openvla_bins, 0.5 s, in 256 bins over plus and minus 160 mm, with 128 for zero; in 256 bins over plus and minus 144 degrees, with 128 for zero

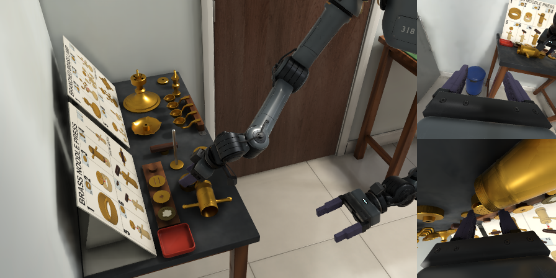R -64 116 1279, -59 45 67, -35 61 -71, 50. L 325 227 1098, -91 41 -6, -33 -60 73, 80. Base. Camera 1750, -2 -76 -64

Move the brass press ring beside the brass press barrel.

128 129 129 128 128 128 200 128 128 128 128 128 128 217 128 128 128
